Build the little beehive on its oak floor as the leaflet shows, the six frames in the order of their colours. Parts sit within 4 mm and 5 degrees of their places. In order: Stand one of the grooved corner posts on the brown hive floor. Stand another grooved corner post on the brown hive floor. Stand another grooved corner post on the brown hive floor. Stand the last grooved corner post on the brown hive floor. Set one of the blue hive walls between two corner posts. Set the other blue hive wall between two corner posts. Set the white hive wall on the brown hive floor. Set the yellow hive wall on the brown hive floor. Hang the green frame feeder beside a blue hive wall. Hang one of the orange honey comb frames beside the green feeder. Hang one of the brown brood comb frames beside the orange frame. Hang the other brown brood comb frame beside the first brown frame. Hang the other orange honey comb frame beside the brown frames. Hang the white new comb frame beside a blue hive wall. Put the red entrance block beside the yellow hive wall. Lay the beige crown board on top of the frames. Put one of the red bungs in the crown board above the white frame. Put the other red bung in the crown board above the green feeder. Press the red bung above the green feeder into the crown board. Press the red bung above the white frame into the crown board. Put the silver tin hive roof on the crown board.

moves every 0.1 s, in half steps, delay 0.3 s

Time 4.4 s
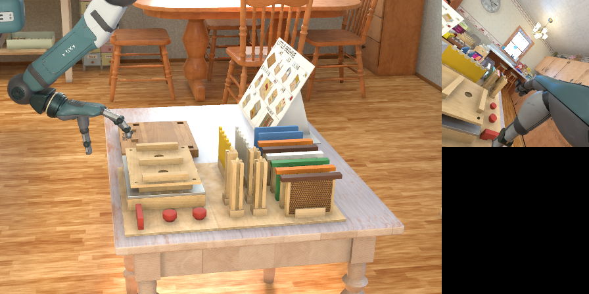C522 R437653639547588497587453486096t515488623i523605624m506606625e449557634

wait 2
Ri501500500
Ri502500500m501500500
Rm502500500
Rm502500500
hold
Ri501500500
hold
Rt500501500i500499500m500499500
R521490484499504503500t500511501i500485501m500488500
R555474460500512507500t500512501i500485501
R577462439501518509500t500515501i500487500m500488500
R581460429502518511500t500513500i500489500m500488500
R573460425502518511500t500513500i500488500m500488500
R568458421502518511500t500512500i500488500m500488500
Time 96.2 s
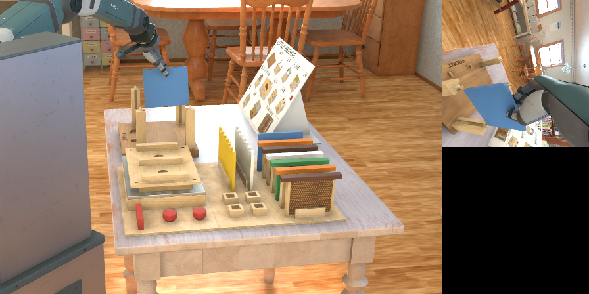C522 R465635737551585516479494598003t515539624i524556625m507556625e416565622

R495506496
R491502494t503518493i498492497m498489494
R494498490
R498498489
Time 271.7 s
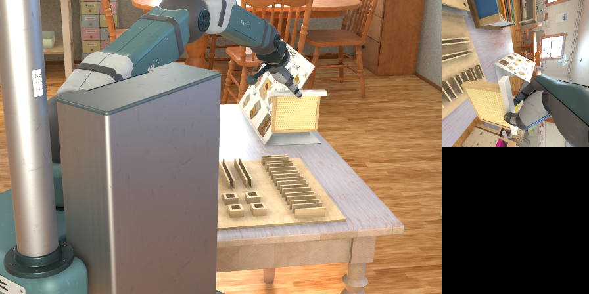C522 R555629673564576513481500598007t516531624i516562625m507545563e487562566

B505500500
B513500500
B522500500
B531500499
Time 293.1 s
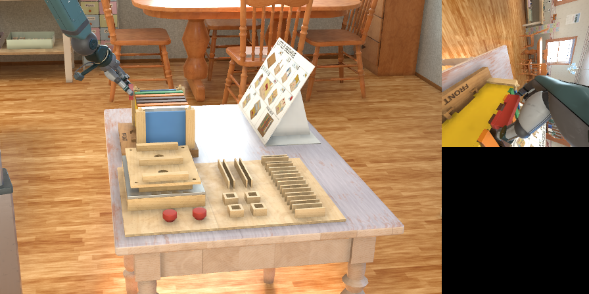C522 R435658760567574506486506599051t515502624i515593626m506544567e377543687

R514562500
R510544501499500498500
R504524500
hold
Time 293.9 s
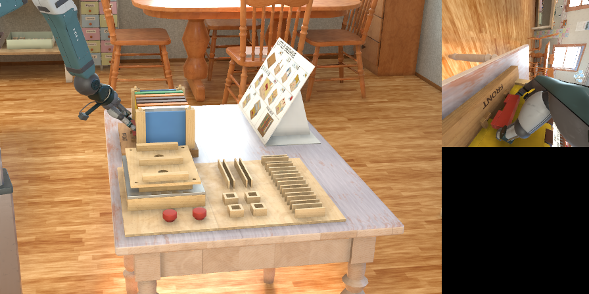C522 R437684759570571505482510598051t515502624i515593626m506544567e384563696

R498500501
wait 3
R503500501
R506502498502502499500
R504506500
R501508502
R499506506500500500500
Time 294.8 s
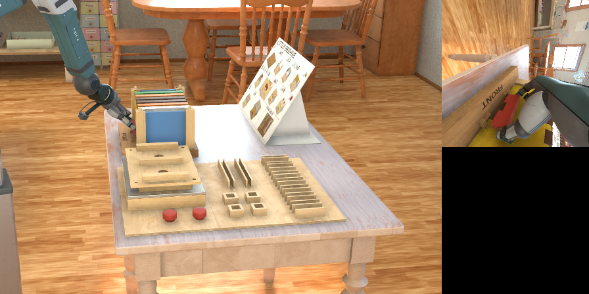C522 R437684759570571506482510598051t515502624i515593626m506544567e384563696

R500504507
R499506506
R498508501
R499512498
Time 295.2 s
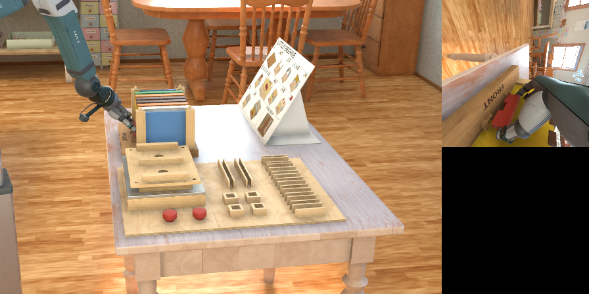C522 R437686760570571506482509598051t515502624i515593626m506544567e385565696

R498514497
hold
hold
hold
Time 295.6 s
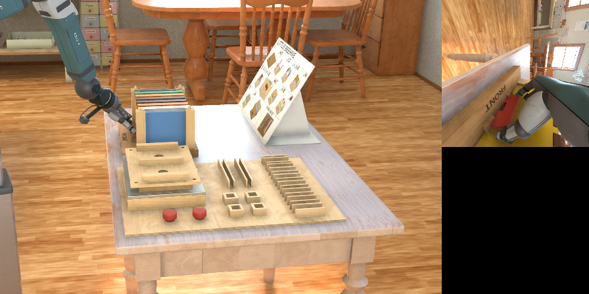C522 R437688760571571506482509598052t515501624i515592626m506544567e385566697

Rt500503500i500498500
R500502500t501500500i501500500
Rt500498500i500502500
Rt500496500i500504500
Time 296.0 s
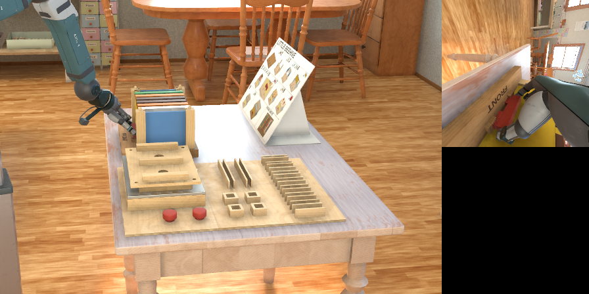C522 R437688760570571506482509598052t515501624i515593626m506544567e385567697

Rt500497500
Ri500500501
Rt500498500i500499500m500500503
Rt500499500i500499500m500500505
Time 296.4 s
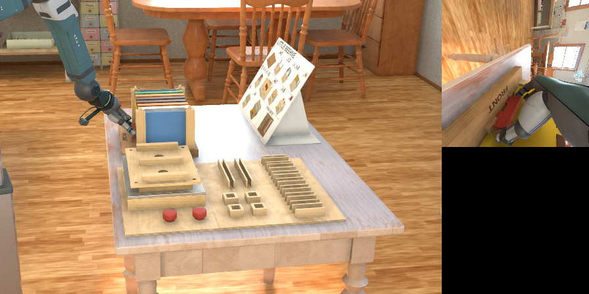C522 R437689760570571506482509598057t515498624i515596626m506544567e385567697

R500492500i500501499m500500505
R500476500m500500504
R493462500500500500500
R485452498500498500500
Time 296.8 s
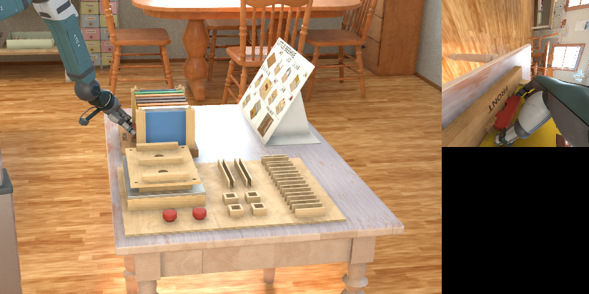C522 R437689760570571506482509598059t515496624i515596626m506544571e385567697

R479440497
R478426495500498500500
R483416496500498500500
R493410497
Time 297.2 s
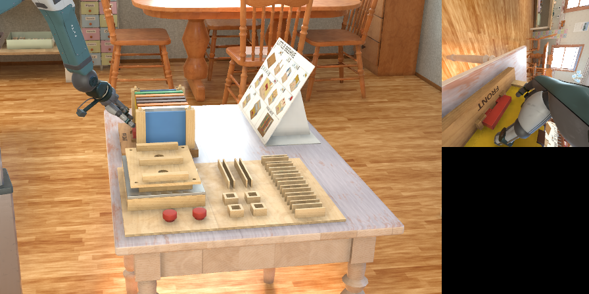C522 R435680759570571507481509598059t515496624i515597625m506544574e383561695

R500406500
R502404499
R502424499
R502464499
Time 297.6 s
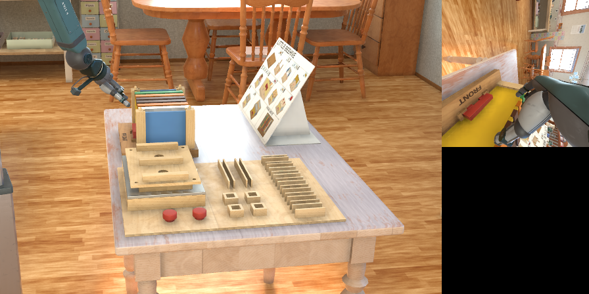C522 R432662759570571508480509598059t515496624i515597625m506544574e378546690

hold
R501502502
hold
R501500509502504506500t500513500i500488500
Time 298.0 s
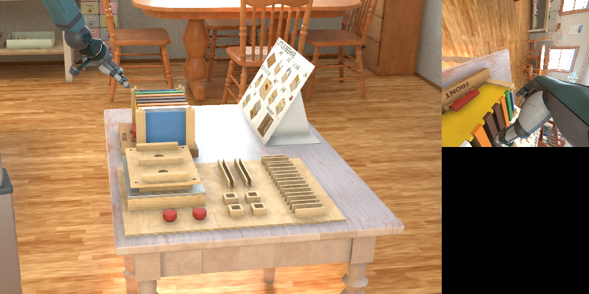C522 R432650759570571508480509598059t515496624i515597625m506544574e374537684

R505502530506514517500
R508504545509520525500t500513500i500488500
R508502550509522530500t500512500i500488500
R505502537507518522500t500512500i500488500
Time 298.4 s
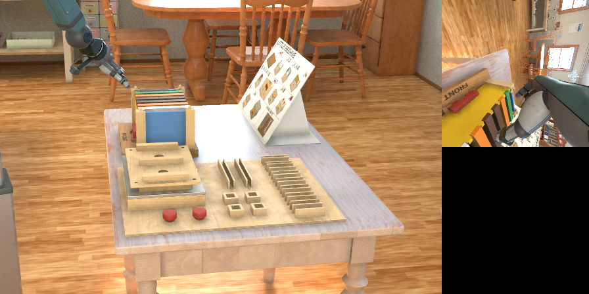C522 R432650760568573507482508598050t515502624i515591625m506544574e374537684

R503500519t500511500i500488500
R499500506501502502500t500509500i500495500
Rt500503500i500495500
Rt500502500
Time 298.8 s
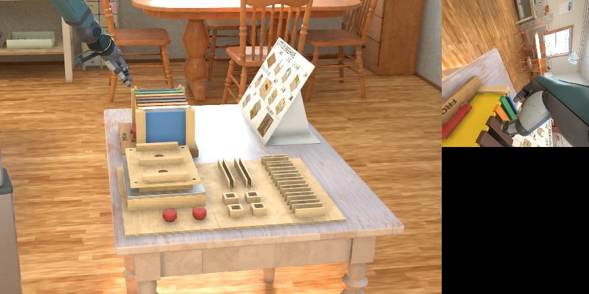C522 R433651769555583502495500600028t515517624i515576625m506544574e375541687

R500500500500500500500t500499500i500499500
Rt501504499i501495499m500500499
Rt500501500i500498500m500500501 B496500501
Rt501504499i501494499m500500499 B488500503
Rt500503499m500500497 B479500504
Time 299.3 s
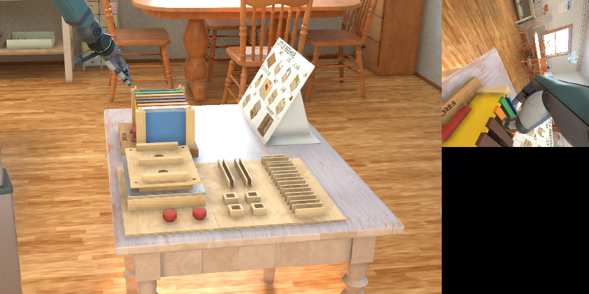C522 R433651769555584503495500600020t515522624i515570625m506544574e375542688

Rt500501500i500499500m500500501 B469500506
Ri499503501m500500502 B461500507
Ri499504501m500500502 B453500509
Rt500499501m500500501 B447499510
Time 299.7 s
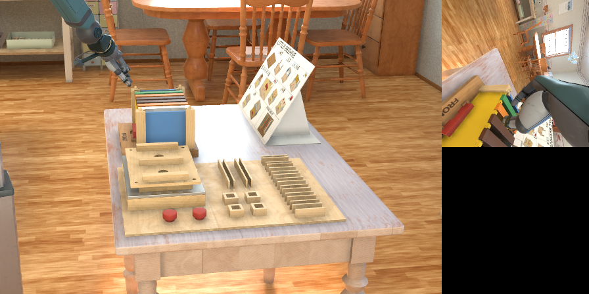C522 R434651766555584503495500600014t516526623i516565625m506544572e377542684

B440499512
B436499512
B432499511
B430499513
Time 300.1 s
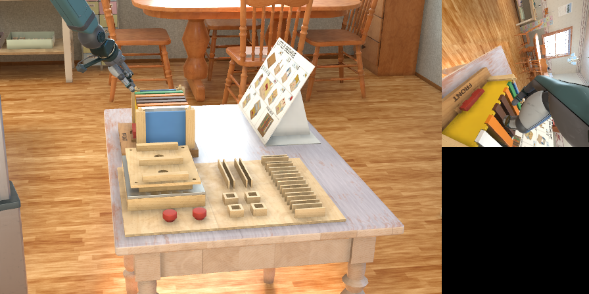C522 R438651750555584504492500600016t515525624i515569626m506543574e383542667

B429499513
B429499513
B430499512
B432499512
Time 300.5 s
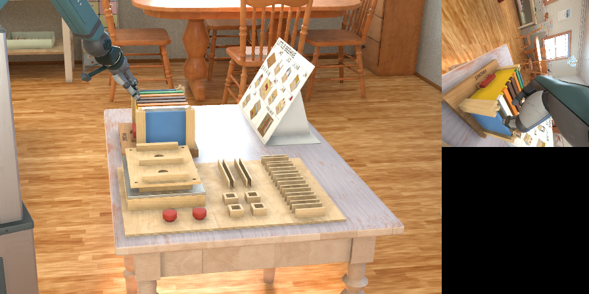C522 R445651728554584506489500599016t515525625i515569626m506543574e393542643

B436499511
B441499510
B448500509
B455500508
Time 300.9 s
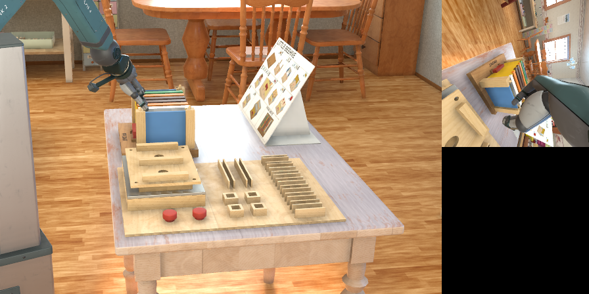C522 R453651705554584509485500599016t515525625i515569626m506543574e404542618

B463500508
B471500507
B480500504
B489500502
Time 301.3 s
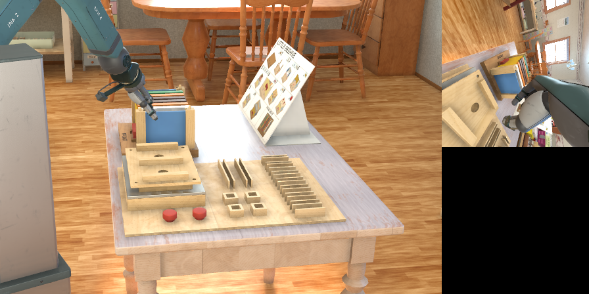C522 R461651687554584510482500598016t515525625i515569626m506543574e414542599

hold
hold
hold
hold
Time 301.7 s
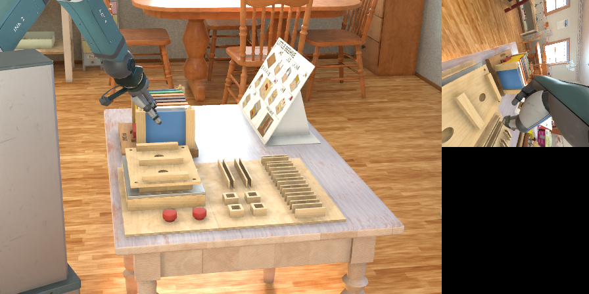C522 R464651680554584511481500598016t515525625i515569626m506543574e418542591

hold
R509544487500502500500
R515586479499502498500
R513600480499502498500
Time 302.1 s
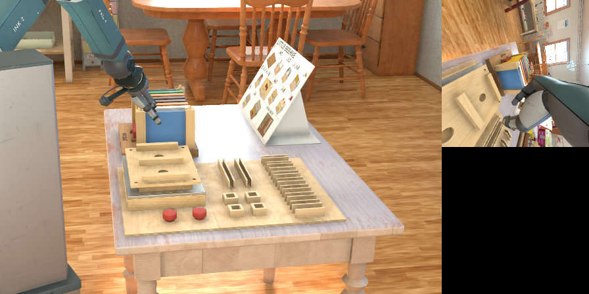C522 R463651680554584511481500598016t515525625i515569626m506543574e418542591

R506584491
R501548497
R499516498
hold
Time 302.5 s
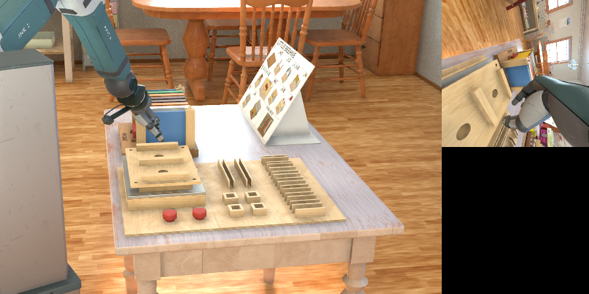C522 R466665677554583509482501598016t515525625i515569626m506543574e421549595

R499500498
hold
hold
hold
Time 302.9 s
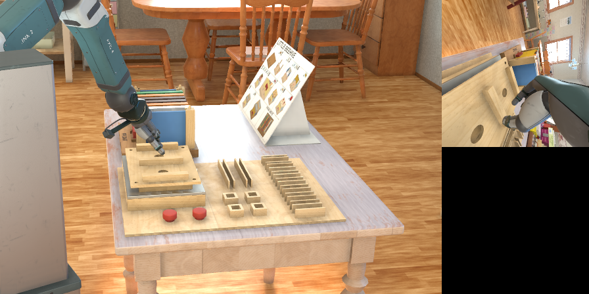C522 R466671677555583510482500598016t515525625i515569626m506543574e423554597

R502500499
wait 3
R500520500
R500540500
R500544500
R499532503
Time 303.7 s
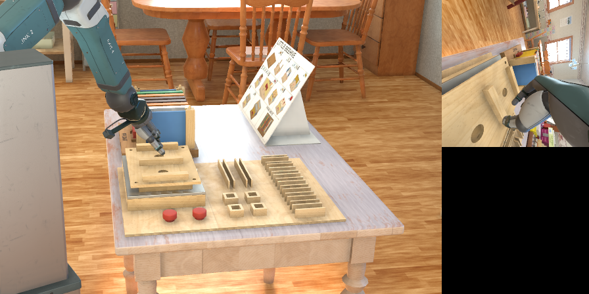C522 R466671676555583510482500598016t515525625i515569626m506543574e423554597

R498516501
R500506500
R500500500
hold
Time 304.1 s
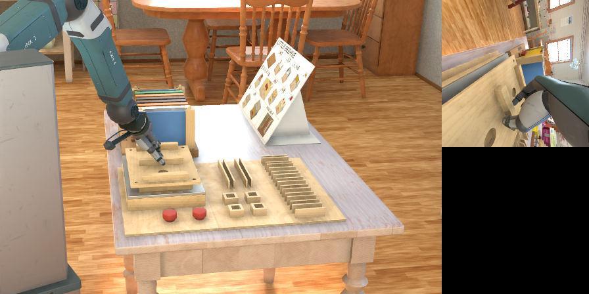C522 R466679677555583509482500598016t515525625i515569626m506543574e424560600

Rt500506500i500494500
hold
Rt500506500i500494500
Rt500505500i501494500
Rt500505500i501494500
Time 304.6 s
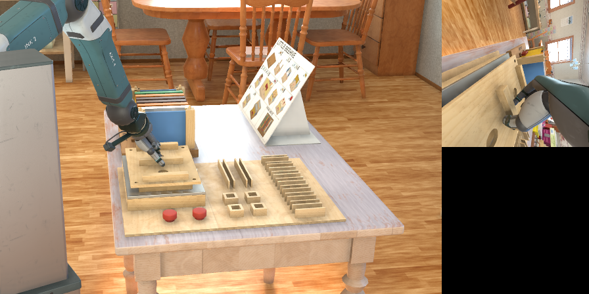C522 R466680677555583510482500598013t515527625i515566626m506543574e424560600

Rt500503500i500498500
Rt500506498i501493498m500500499
Rt501512496i502488495m500500497
Rt502516494i503483493
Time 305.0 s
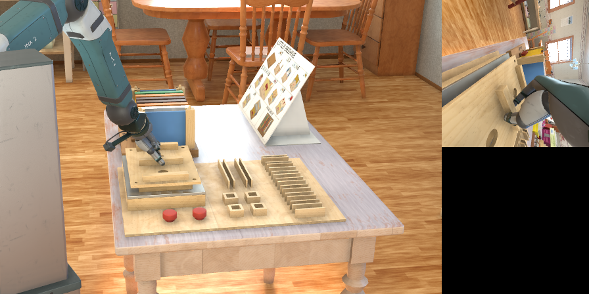C522 R466680677555583510482500598006t515532625i516561626m506543574e424560600

Ri502484494m500500497
R500496500t501516495m500500497
R500480500m500500497
R502458499m500500497
R502436499
R500420500m500500497
R499408503
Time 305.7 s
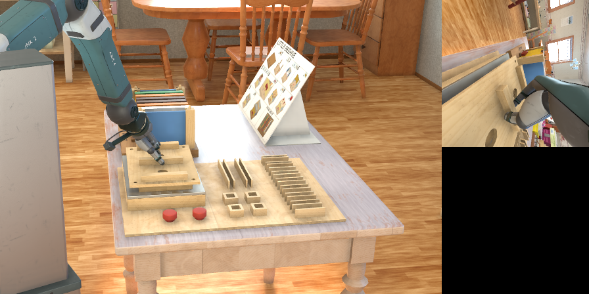C522 R466678677555583510482500598004t516533624i516560625m506544570e424559600

R498404508
R493416533500496500500m500500497
R487438561500494500500
R479466582500492500500
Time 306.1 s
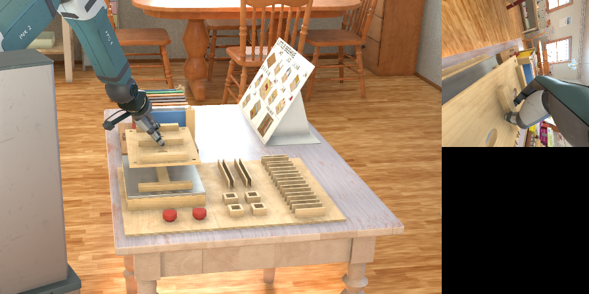C522 R466663677555583510482500598004t516533624i516560625m507544566e421548594

R474490593500490500500m500501498
R469500596500490500500
R464502596500490500500
R462504596502490499500
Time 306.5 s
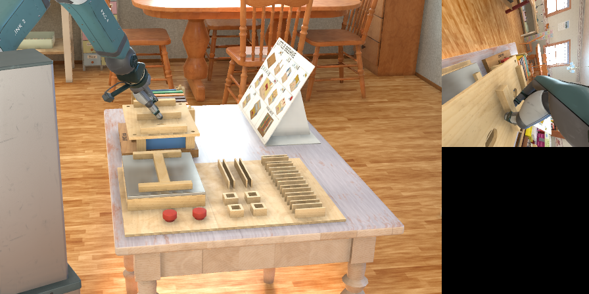C522 R463649688554583512478500598004t516533624i516560625m507544564e418545594

R459504595502490499500
R455502593502490499500
R456502587502490499500
R471500554
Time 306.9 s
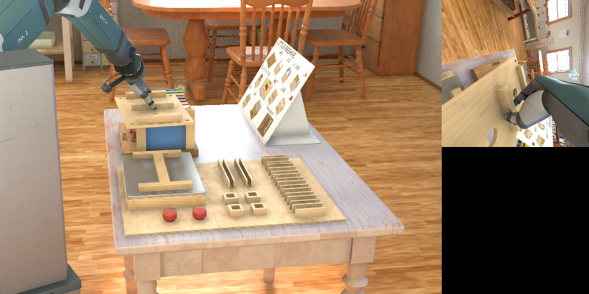C522 R457650708553584515471501596005t516533624i516560625m507545562e415558603

R487500520
hold
hold
B501500499
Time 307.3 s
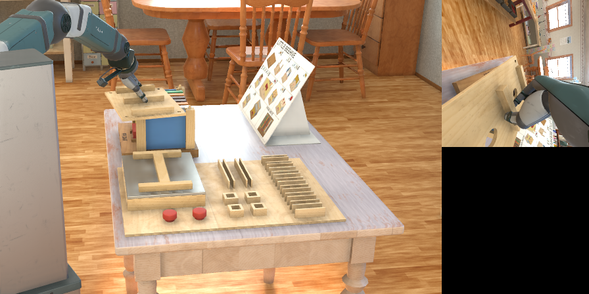C522 R449651725552583518465501594005t516533624i516560625m507545562e412575609

R500498500500500500500 B507500496
B519500490
R498500501 B534499483
B546499476
